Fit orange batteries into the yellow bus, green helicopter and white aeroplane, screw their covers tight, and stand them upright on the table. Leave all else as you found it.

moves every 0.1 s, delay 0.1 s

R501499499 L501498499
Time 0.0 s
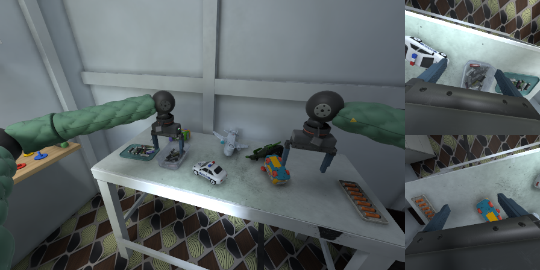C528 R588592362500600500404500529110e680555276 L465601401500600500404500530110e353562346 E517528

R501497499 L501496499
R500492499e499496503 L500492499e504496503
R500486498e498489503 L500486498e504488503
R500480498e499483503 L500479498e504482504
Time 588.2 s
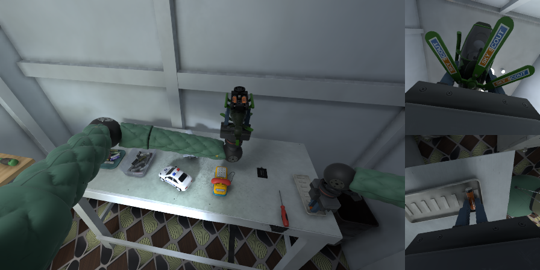C540 R616667333500600499489499401013e694565245 L533570372500400500401500516057e410594366 E509539

R486449510500509499500e499490511
R481444517500514500500e495489522
R477445521500517500500e495488527
R476447522501518499500e492488533
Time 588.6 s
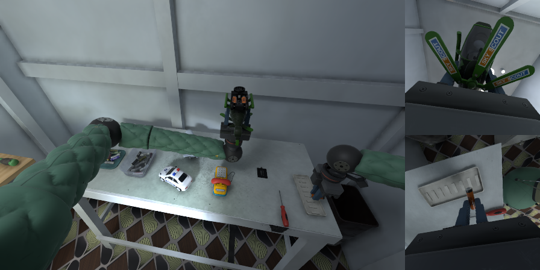C540 R610645339500600500473500404013e693559251 L533570372499400500401501516057e410594366 E509539

R475447522501519499500e492487533
R475447522500519499500e490486535 Le504502500
R476447521500518500500e488484536
R476448521501518500500e486483536
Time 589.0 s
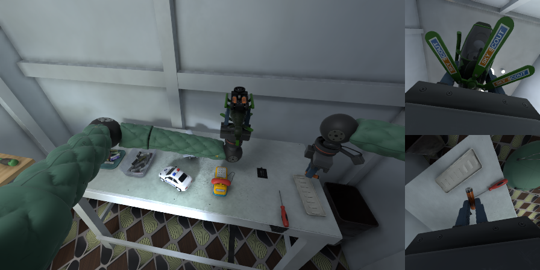C540 R600623349502600501448501415013e690553264 L533570372499400500401501516057e411594366 E509539

R476447521501518499500e486480535
R475447522501518499500
R475446522500519499500
R475445522500519500500
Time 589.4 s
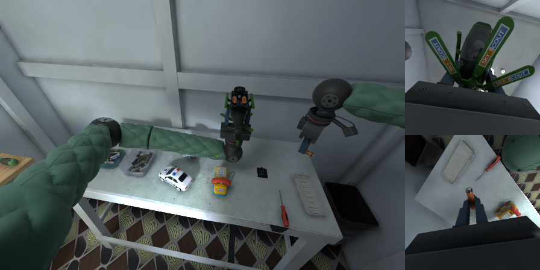C540 R590600358503600501427503432013e683542277 L533569372499400500401501516057e410594366 E509539

R476447521501518500500e479475534
R476447520501518499500
R474448520501519499500
R469452517501519499500
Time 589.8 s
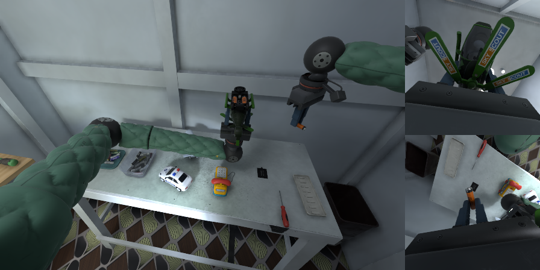C540 R580578367504600501411504455013e675532290 L533570372499400500401501516057e411594366 E509539

R463456514501519500500e470474534
R453464507501519500500e467474535
R447472500501519499500e464477536
R443477497501518499500e462480536
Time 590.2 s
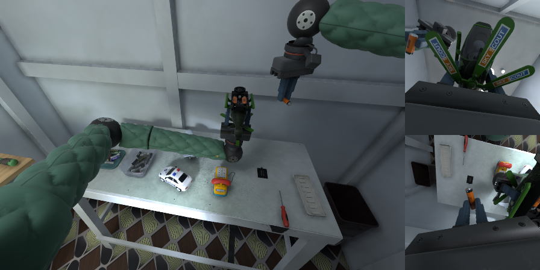C540 R563561372505600501402505483013e662519304 L533570372499400500401501516057e411594366 E509539

R443480496501518500500e460480534
R443483496500518500500e459481532
R447487496500517500500e460483529
R465502497501511500500
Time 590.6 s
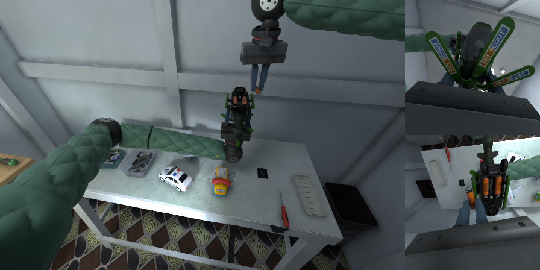C540 R539554371506600500401506510013e646509316 L533570372499400500401501516057e412594366 E509539

R483514498501505500500
R496513498
hold
hold
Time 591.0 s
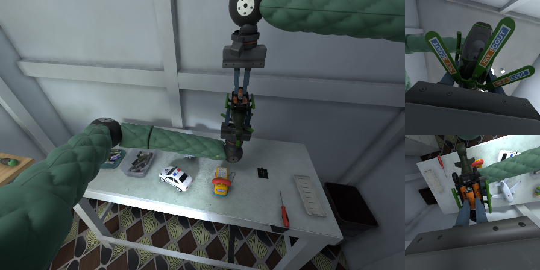C540 R532558371506600500402506518013e643510319 L533570372499400500401501516057e412594366 E509539

hold
hold
R499499499
hold
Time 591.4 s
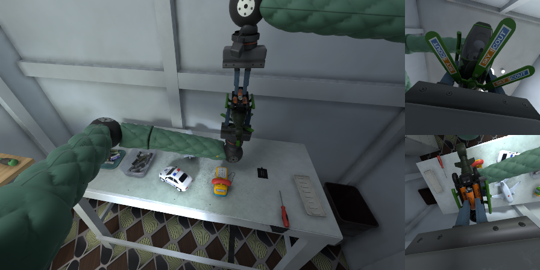C540 R532558371506600500402506517013e643510319 L533570372499400500401501516057e412594366 E509539

R500500499
R500499498500501500500
R499499498
hold
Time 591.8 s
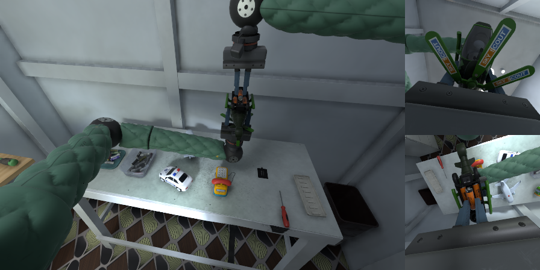C540 R532558371506600500402506518013e643510319 L533570372499400500401501516057e411594366 E509539

hold
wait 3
R500501499500499500500
R500503499
R500504499500499500500
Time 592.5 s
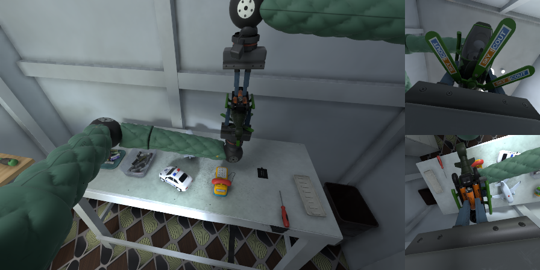C540 R532559371506600500402506517013e643511319 L533570372499400500401501516057e412594366 E509539

R500504499
hold
hold
hold
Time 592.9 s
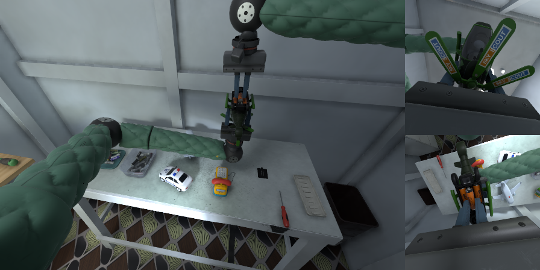C540 R533561371506600500402506517013e644512319 L533570372499400500401501516057e411594366 E509539

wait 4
R499498498500499500506
hold
hold
hold
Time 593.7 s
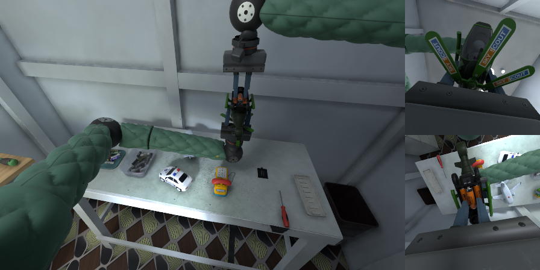C540 R533560371506600500401506516019e644512319 L533570372499400500401501516057e411594366 E509539

R499497499
R499494499
R499491499
R499490499
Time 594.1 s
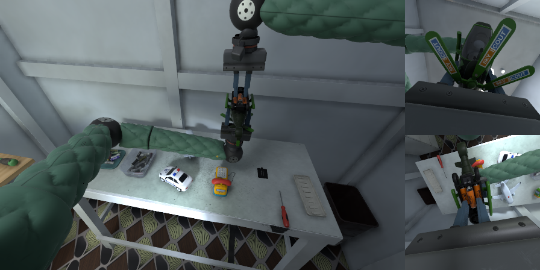C540 R533559371506600500401506516019e643511319 L533570372499400500401501516057e411594366 E509539

R498492497500500500481
R498496494
R498500492
R499502491
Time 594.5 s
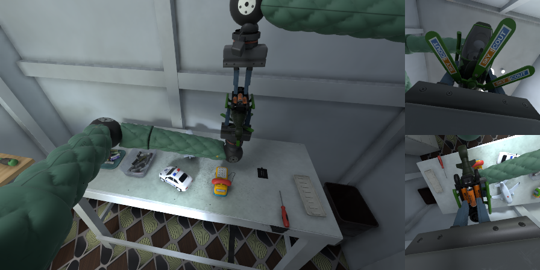C540 R532557369506600500401506516000e644510318 L533570372499400500401501516057e412594366 E509539

R499504493
R499506496
R499506499
R500505500
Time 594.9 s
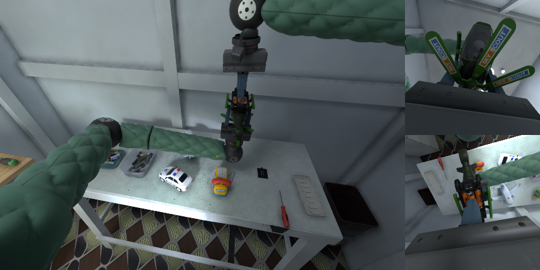C540 R532560368506600500401506516000e644512318 L533570372499400500401501516057e411594366 E509539

R500505500
R500504501e499505503
R500503501e498504503
R499502500
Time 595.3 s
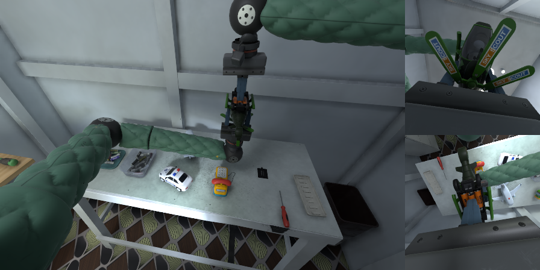C540 R532562368506600500401506516000e644512318 L533570372500400500401500516057e411594366 E509539

R499502499
R499502499
R500503498
R500503497
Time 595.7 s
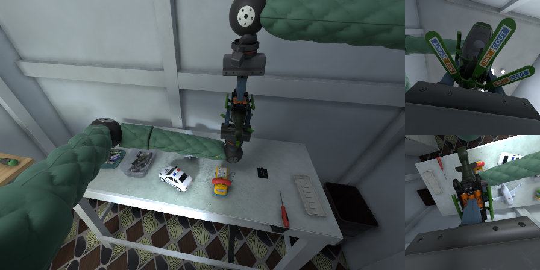C540 R532562368506600500401506516000e644512318 L533571372499400500401501516057e412595366 E509539

R499502497
hold
hold
hold
R499488498
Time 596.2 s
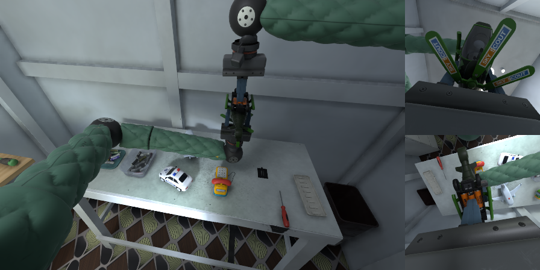C540 R532562368506600500401506516000e644512318 L533571372499400499401501516057e412595366 E509539

R501476497499498500540
R516473492499489500540
R534482486499478500540e527508480
R549496482499469500540e539519472
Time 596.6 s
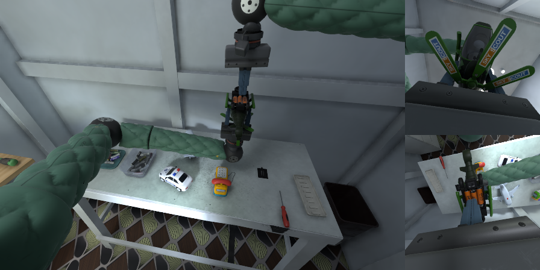C540 R537554366506600499400506505021e650511313 L534570372499400500401501516057e412594365 E509539

R556509480499465500526e544528467
R557516480499465500500e544533464
R557516480499464500500e542533460
R554520482498461500500e539534459
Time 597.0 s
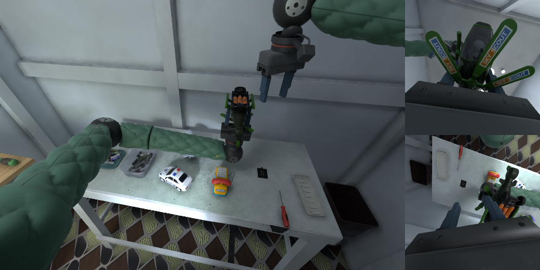C540 R560559358505600502411505455058e669523296 L533570372500400500401500516057e411594366 E509539

R549526486498459499500e534536462
R536538496499458499500e522535475
R520549507499459500500e511533490
R507556515499460500500e502531503
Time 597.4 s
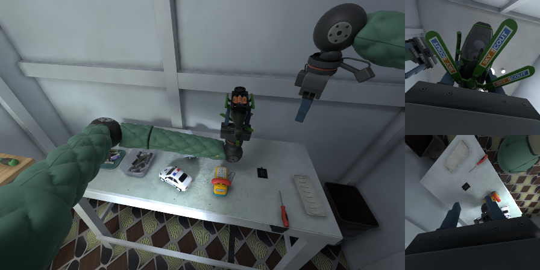C540 R579573355504600502452504412058e680537284 L533570372500400500401500516057e410594366 E509539

R500559519499462499500
R498557519499464499500
R498558519499464500500
R498558519500464500500e493527514
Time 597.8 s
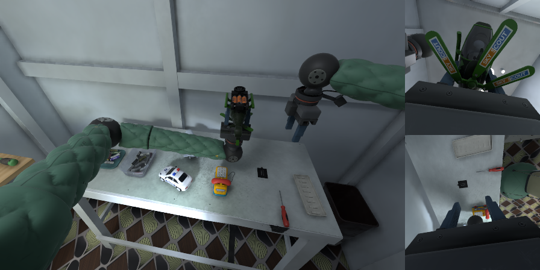C540 R580598363503600502507501400058e679549287 L533570372499400500401501516057e411594366 E509539

R498557519500464500500e492524514 Le503502500
R498556519500464500500e491525516 Le503501500
R497557519499464500500e490526516
R497557519499464500500e488527517
